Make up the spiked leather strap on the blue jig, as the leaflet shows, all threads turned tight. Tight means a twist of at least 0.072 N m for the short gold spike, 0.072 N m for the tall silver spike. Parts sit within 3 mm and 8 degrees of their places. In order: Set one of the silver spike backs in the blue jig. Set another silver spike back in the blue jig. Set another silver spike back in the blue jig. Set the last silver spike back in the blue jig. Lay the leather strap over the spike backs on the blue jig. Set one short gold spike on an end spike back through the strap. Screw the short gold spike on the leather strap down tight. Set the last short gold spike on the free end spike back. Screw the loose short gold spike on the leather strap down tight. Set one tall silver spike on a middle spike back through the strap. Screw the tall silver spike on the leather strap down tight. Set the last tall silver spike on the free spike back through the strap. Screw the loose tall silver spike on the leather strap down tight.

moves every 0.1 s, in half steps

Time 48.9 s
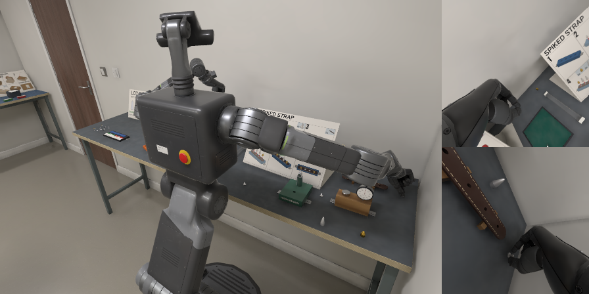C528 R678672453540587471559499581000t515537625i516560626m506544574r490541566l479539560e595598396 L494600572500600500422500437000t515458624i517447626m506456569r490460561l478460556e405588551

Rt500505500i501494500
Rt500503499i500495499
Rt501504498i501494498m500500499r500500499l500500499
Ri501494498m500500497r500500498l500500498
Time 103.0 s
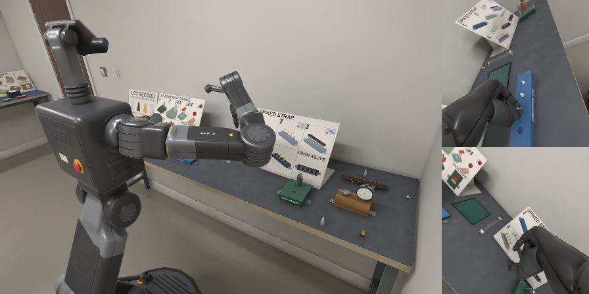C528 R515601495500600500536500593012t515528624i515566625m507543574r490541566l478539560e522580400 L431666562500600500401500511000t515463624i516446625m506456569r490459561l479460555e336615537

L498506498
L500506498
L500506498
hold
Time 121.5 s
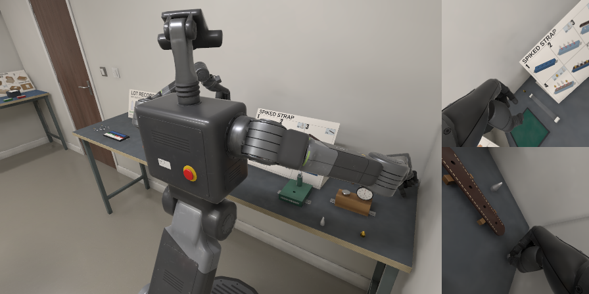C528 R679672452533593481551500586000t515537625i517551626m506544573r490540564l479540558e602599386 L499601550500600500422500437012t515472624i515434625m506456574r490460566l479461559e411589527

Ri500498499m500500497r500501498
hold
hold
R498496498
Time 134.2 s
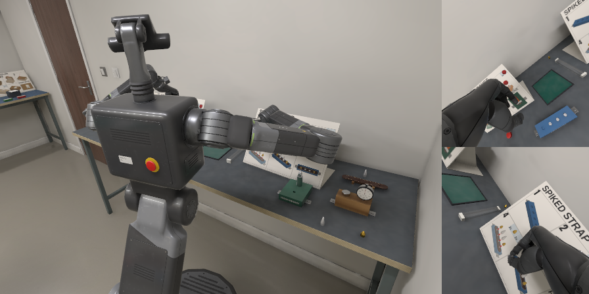C528 R542641518500600500512500599000t516536624i517551625m506544569r491541562l479539556e571593421 L427601566500600500440500420012t515472624i515434625m506456574r490460566l479461559e346589522

B487563554
B488562553
B489558550
B490552544
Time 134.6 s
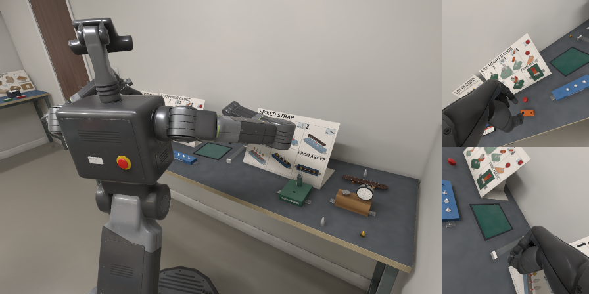C528 R500641537501600500496500600000t516536624i517551625m506544569r491541562l479539556e545593446 L379601566500600500453500412012t515472624i515434625m506456574r490460566l479461559e307589510

B491547539
B493538532
B495530526
B497520518
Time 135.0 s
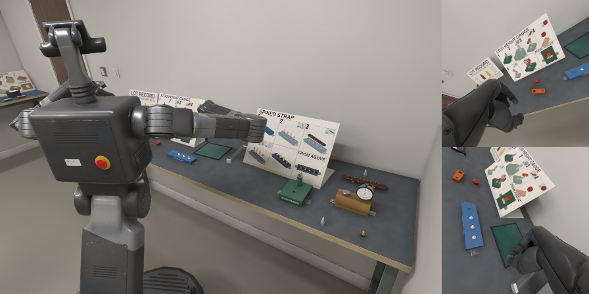C528 R472641546501600500486500599000t516536624i517551625m506544569r491541562l479539556e525593459 L348601562501600500462500407012t515472624i515434625m506456574r490460566l479461559e283589500

B498511510
hold
hold
hold
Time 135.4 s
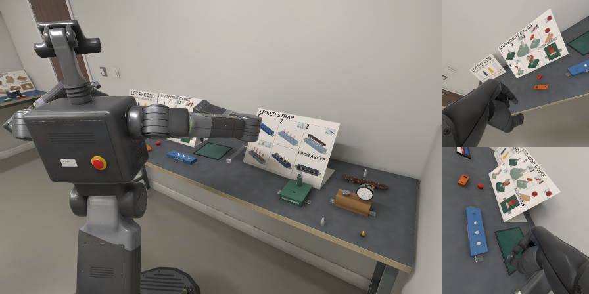C528 R468641547500600500485500599000t516536624i517551625m506544569r491541562l479539556e522593461 L345601562500600500464500407012t515472624i515434625m506456574r490460566l479461559e279589498

hold
hold
hold
hold
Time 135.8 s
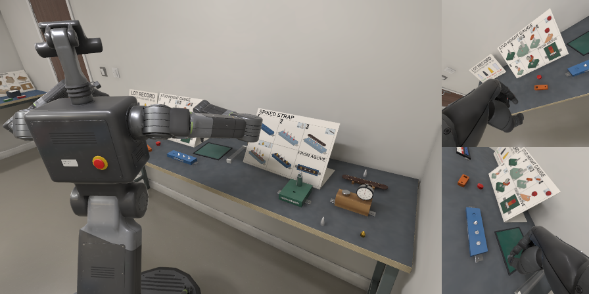C528 R468641547500600500484500599000t516536624i517551625m506544569r491541562l479539556e522593462 L344601562500600500464500407012t515472624i515434625m506456574r490460566l479461559e279589498

hold
hold
R481504507
R459512517499502502500
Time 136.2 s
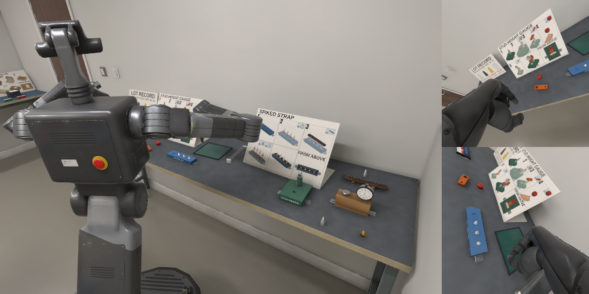C528 R467642548500600500485500599000t516536624i517551626m506544569r491541562l479539556e522593462 L344601562500600500464500407012t515472624i515434625m506456574r490460566l479461559e279589498

R430520531
R412524542500504500500
R399526549501504498500
R397526548501506498500
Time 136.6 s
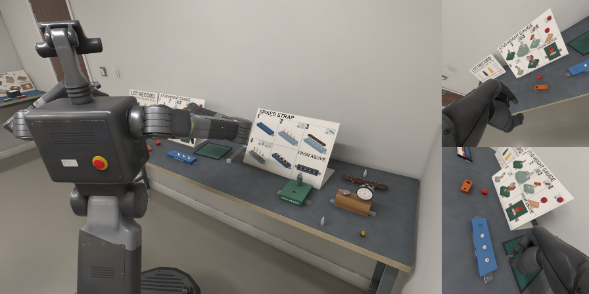C528 R451646555500600500486500599000t516536624i517551626m506544569r491541562l479539556e512601475 L344601562500600500464500407012t515472624i515434625m506456574r490460566l479461559e279589498

R400526545e425530573
R400530545502504501500e421528568
R405538544502504501500e417528560
R410546541502504501500
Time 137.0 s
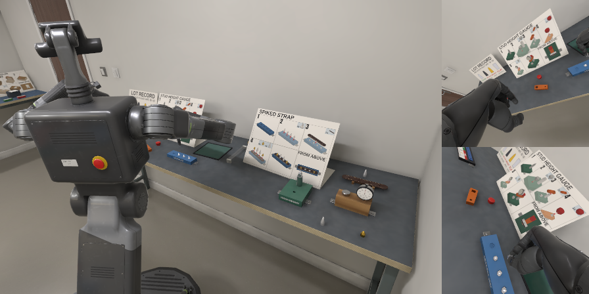C528 R432653564500600500489500599000t516536624i517551626m506544569r491541562l479539556e496607489 L344601562500600500464500407012t515472624i515434625m506456574r490460566l479461559e279589498

R434552530502504501500
R461554517
R486544506
R498530499
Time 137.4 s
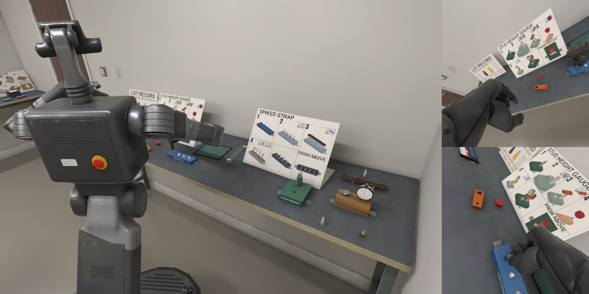C528 R422663569500600500491500600000t516536624i517551626m506544569r491541562l479539556e485612493 L344601562500600500464500407012t515472624i515434625m506456574r490460566l479461559e279589498

hold
R503504497
hold
hold
hold
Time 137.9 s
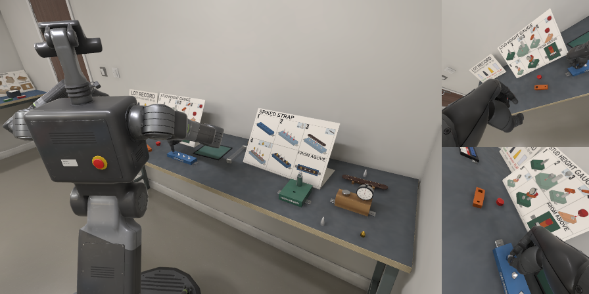C528 R422665569500600500491500600000t516536624i517552626m506544569r491541562l479539556e485613492 L344601562500600500464500407012t515472624i515434625m506456574r490460566l479461559e279589498

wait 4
R503498497
hold
hold
R502498499
hold
hold
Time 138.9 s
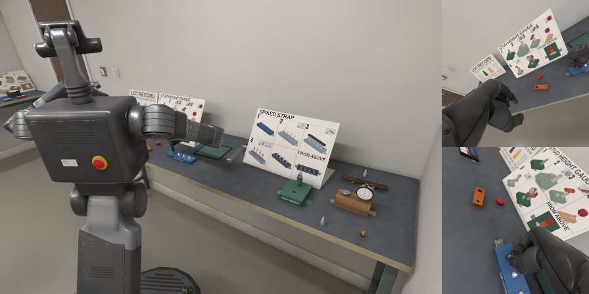C528 R422665569500600500491500600000t516536624i517552626m506544569r491541562l479539556e485613492 L344601562500600500464500407012t515472624i515434625m506456574r490460566l479461559e279589498

R502502499
R502506501
R500508500
R501506498
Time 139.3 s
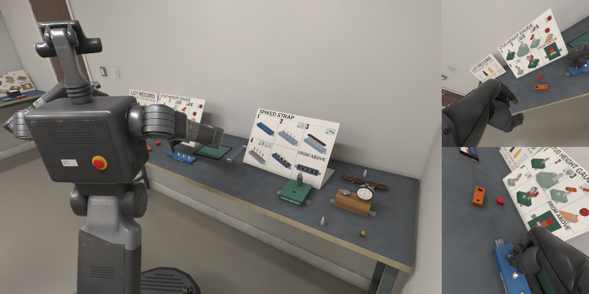C528 R422666569500600500491500600000t516536624i517552626m506544569r491541562l479539556e485613492 L344601562500600500464500407012t515472624i515434625m506456574r490460566l479461559e279589498

R501504496
R503504497
R502504499
R502504499
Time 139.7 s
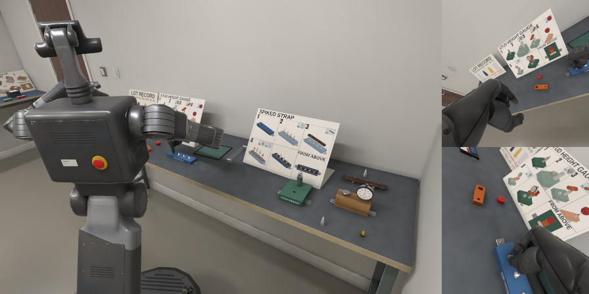C528 R423668569500600500491500600000t516536624i517552626m506544569r491541562l479539556e485614492 L344601562500600500464500407012t515472624i515434625m506456574r490460566l479461559e279589498

hold
hold
hold
Rt501503500
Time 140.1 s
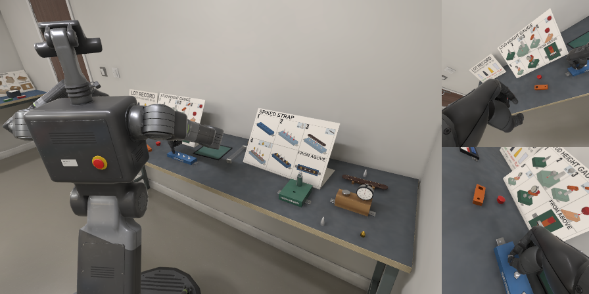C528 R423668569500600500491500600000t516536624i517552626m506544569r491541562l479539556e485614492 L344601562500600500464500407012t515472624i515434625m506456574r490460566l479461559e279589498

Rt500499500i500501500
hold
Rt500499500i500502501
Rt500499500i499504501
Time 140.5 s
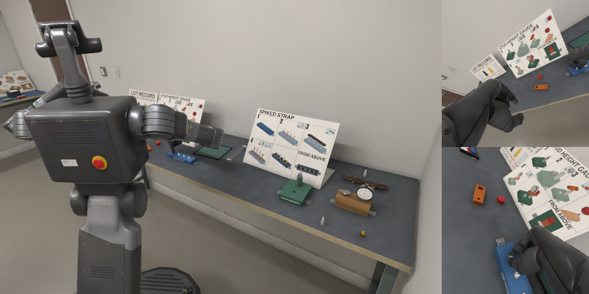C528 R423668569500600500491500600000t515534625i517552626m506544569r491541562l479539556e485614492 L344601562500600500464500407012t515472624i515434625m506456574r490460566l479461559e279589498

Rt500498500i499505501
Rt500491499i498513500m500500502r500500502l500500501
Ri499512499m500500503l500500502
Rt500496500i499511499r500499503
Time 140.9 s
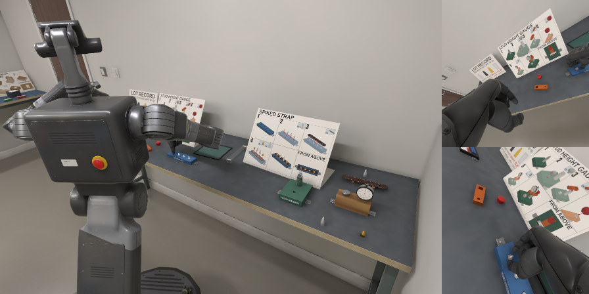C528 R423668569500600500491500600012t515527624i515563625m506544572r491541563l479539557e485614492 L344601562500600500464500407012t515472624i515434625m506456574r490460566l479461559e279589498

Rt500502500i500504499m500500502l500500502
Rt500504500i500499500m500500502
Rr499500501
hold
Rr500500501
hold
R501494498t500498500i500502500
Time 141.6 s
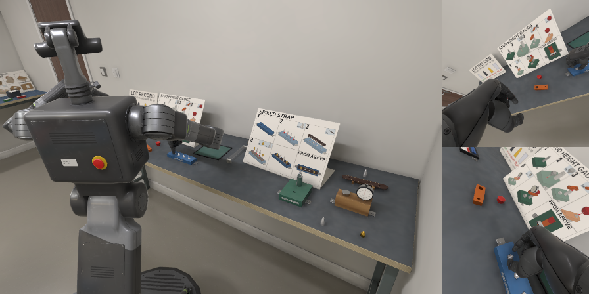C528 R423668569500600500491500600009t515530624i516564625m506544574r490540566l478539559e485614492 L344601562500600500464500407012t515472624i515434625m506456574r490460566l479461559e279589498

R501474498
R503448497
R514418494e524462511
R525396487498498499500
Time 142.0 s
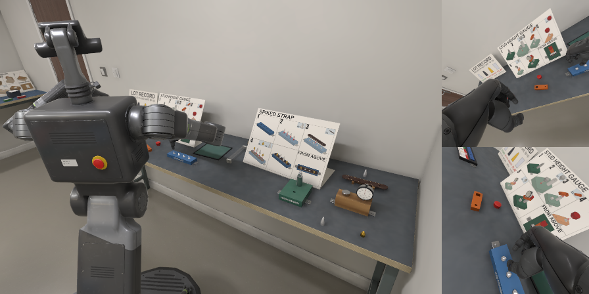C528 R424657568500600501491499600012t515528624i516566625m506544574r490540566l478539559e487611493 L344601562500600500464500407012t515472624i515434625m506456574r490460566l479461559e279589498

R540386479
R551388472500496500500
R562398467
R571404465500496500500
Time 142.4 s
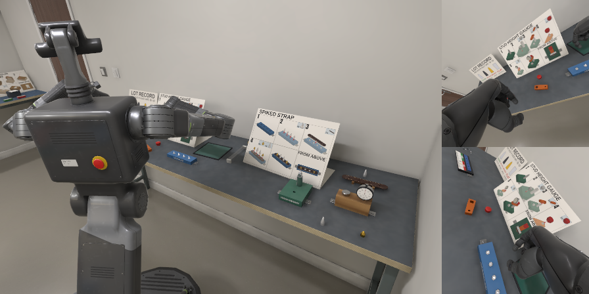C528 R434636563500600501489499599012t515528624i516566625m506544574r490540566l478539559e497602491 L344601562500600500464500407012t515472624i515434625m506456574r490460566l479461559e279589498

R579408461e563448465
R582412458498496499500
R582416456
R582418456498496499500
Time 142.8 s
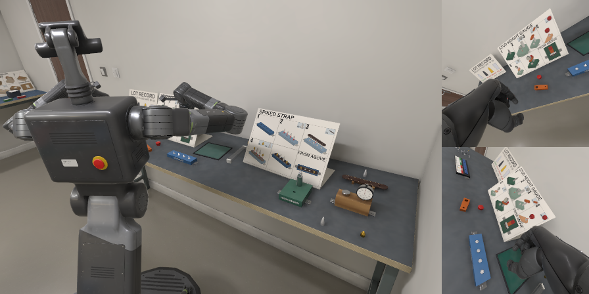C528 R449620556500600500487500599012t515528624i516566625m506544574r490540566l478539559e510592483 L344601562500600500464500407012t515472624i515434625m506456574r490460566l479461559e279590498

R584418457
R581420460
R569428465500498500500
R552442472
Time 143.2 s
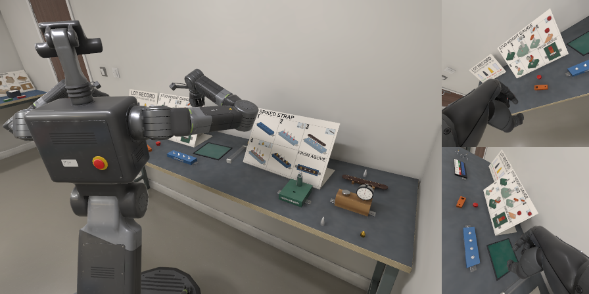C528 R464605549500600501486500599012t515528624i516566625m506544574r490540566l478539559e519585472 L344601561500600500464500407012t515472624i515434625m506456574r490460566l479461559e279590498

R535460481
R520474489
R508488494
hold
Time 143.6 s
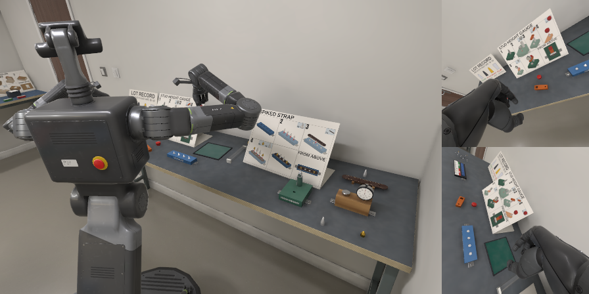C528 R468601547500600500485500599012t515528624i516566625m506544574r490540566l478539559e521582469 L344601562500600500464500407012t515472624i515434625m506456574r490460566l479461559e279590498

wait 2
R499498498500498500500
B500500499
B501498494
B502496487
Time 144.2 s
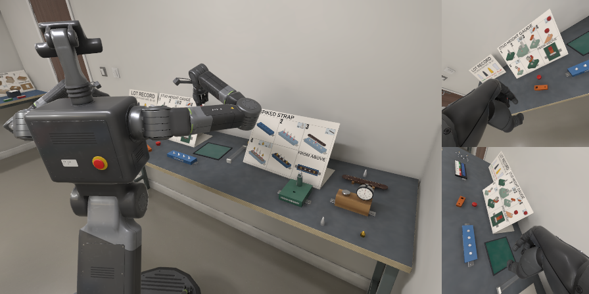C528 R469601547501600500485500599012t515528624i516566625m506544574r490540566l478539559e522582468 L345601562500600500463500407012t515472624i515434625m506456574r490460566l479461559e280590499

R502498499 B503494479
B504493473
B506491466
B507489460
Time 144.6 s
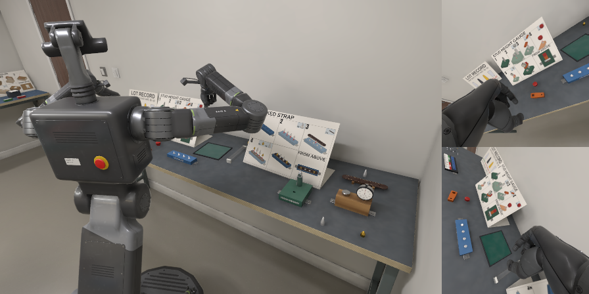C528 R480601542501600500493500600012t515528624i516566625m506544574r490540566l478539559e527582460 L358601567500600500456500410012t515472624i515434625m506456574r490460566l479461559e288590509

B507487453
B507486448
B508484442
B510483437
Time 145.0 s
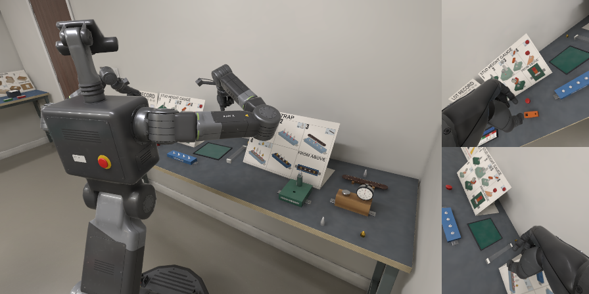C528 R502601530501600500508500600012t515528624i516566625m506544574r490540566l478539559e535582441 L385601573500600500443500418012t515472624i515434625m506456574r490460566l479461559e307590526

B510482434
B510480428
B511479424
B512478421
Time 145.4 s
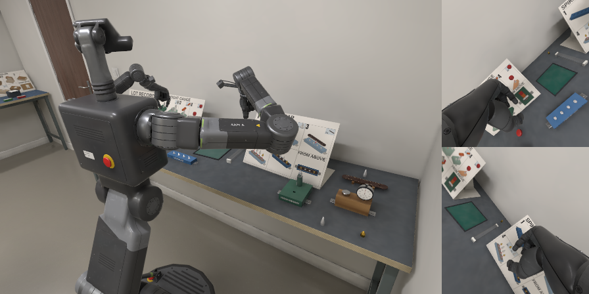C528 R528601509500600500529500596012t515528624i516566625m506544574r490540566l478539559e542582415 L423601575500600500427500431012t515472624i515434625m506456574r490460566l479461559e336590545

B512477418
B511477418
B512476415
B512476414
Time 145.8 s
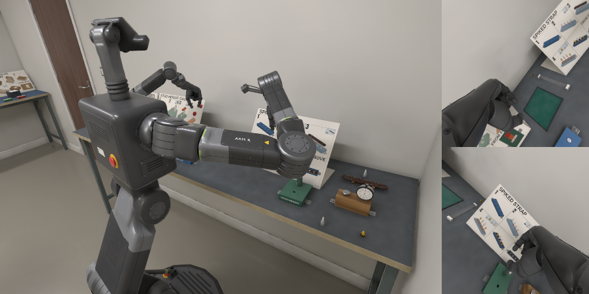C528 R553601477500600500551500586012t515528624i516566625m506544574r490540566l478539559e544582382 L467601567500600500413500451012t515472624i515434625m506456574r490460566l479461559e376589559

R498498496 B512476414
B512476414
B512477415
B512477416
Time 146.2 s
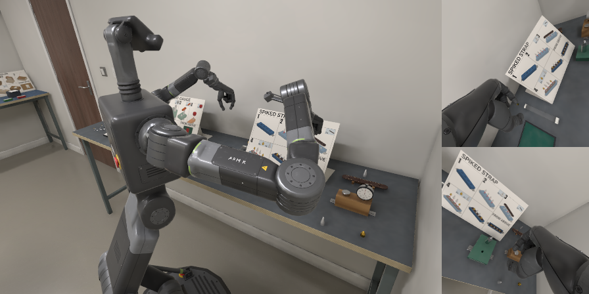C528 R569601438500600500571500570012t515528624i516566625m506544574r490540566l478539559e536582349 L509601547500600500403500475012t515472624i515434625m506456574r490460566l479461559e419589563

B512477417
B512478420
B511479423
B510480428
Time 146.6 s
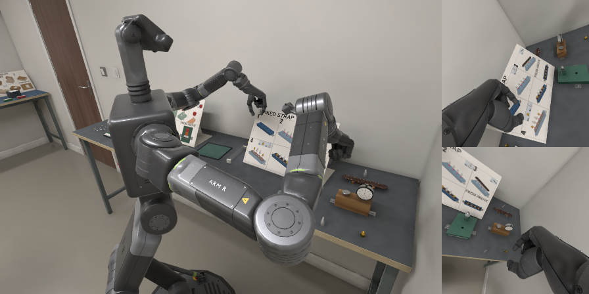C528 R575601400500600500586500551012t515528624i516566625m506544574r490540566l478539559e522582321 L542601520500600500400500499012t515472624i515434625m506456574r490460566l479461559e458589557

B510480430
B510482435
B509484441
B508485446
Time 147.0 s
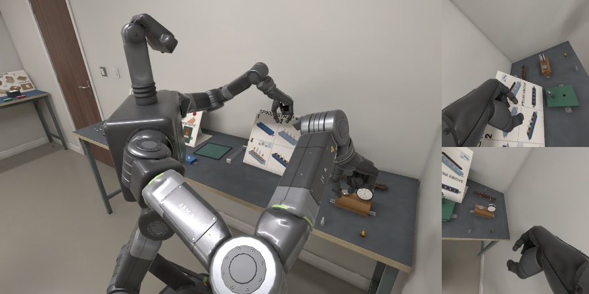C528 R573601368500600500594500533012t515528624i516566625m506544574r490540566l478539559e505582301 L564601492500600500402500518012t515472624i515434625m506456574r490460566l479461559e489589545

B507487451
B506489459
B505490464
B505492471
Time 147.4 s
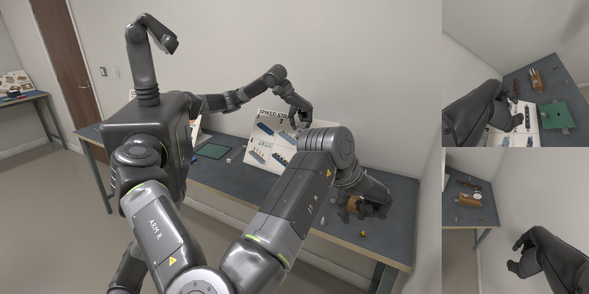C528 R568601347500600500598500521012t515528624i516566625m506544574r490540566l478539559e492582290 L575601472500600500405500531012t515472624i515434625m506456574r490460566l479461559e508589533

B504494477
B503496484
B501498491
hold
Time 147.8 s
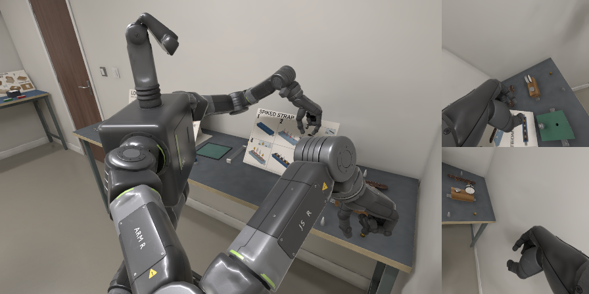C528 R565601339500600500599500516012t515528624i516566625m506544574r490540566l478539559e487582286 L579601463500600500407500536012t515472624i515434625m506456574r490460566l479461559e515589528

hold
hold
hold
hold
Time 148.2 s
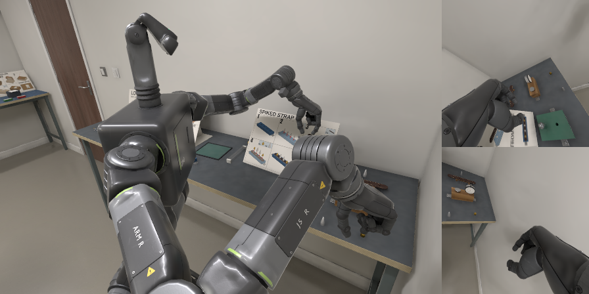C528 R565601340500600500599500516012t515528624i516566625m506544574r490540566l478539559e487582286 L579601464500600500407500536012t515472624i515434625m506456574r490460566l479461559e515589528

hold
hold
hold
hold
